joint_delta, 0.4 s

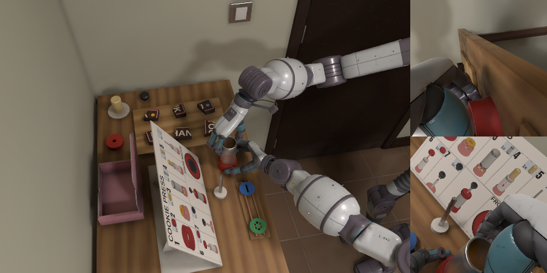R joints 58 29 -28 93 42 -80 5, 808 -185 990, -1 1 -100, 92 40 -1, 54, tips 21 17 153, 30 93 154, 6 88 155. L joints 79 21 -90 84 28 -15 -30, 798 -184 888, 84 -22 -50, 25 97 0, 62, tips 23 -16 153, 30 -99 155, 5 -98 154. Torso joints 525. Base. Camera 1018 531 2022, -11 -59 -80, -98 18 0

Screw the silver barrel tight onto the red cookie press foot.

R488486501529399467639479t502531495i499480496m500488497 L499500501499499501499485t501473496i500516498m500512497 B500500500
